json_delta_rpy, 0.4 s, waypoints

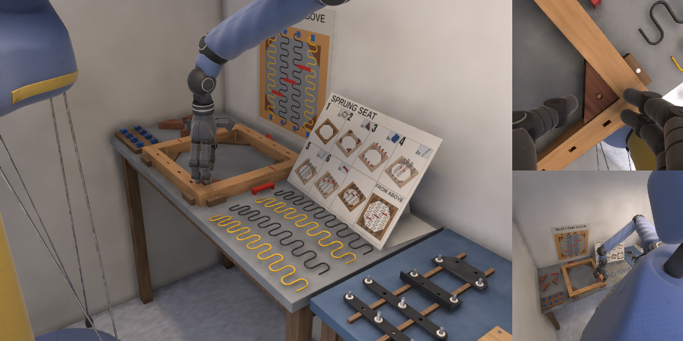R 425 -327 73, 0 -1 -100, -92 -40 0, 57, tips 0 -37 177, 15 42 179, -15 42 179. Base. Camera -541 -1128 696, 75 49 -45, 55 -84 0

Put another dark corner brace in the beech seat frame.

{"arm": {"position": {"x": 46.6, "y": 47.0, "z": 22.7}, "rotation": {"roll": 0.8, "pitch": 0.0, "yaw": -21.3}, "grip": 0.33, "thumb": {"thumb_x": 0.0, "thumb_y": 0.3, "thumb_z": 0.1}, "index": {"index_x": 0.0, "index_y": -7.0, "index_z": -1.2}, "middle": {"middle_x": 0.0, "middle_y": -7.2, "middle_z": -1.0}}}
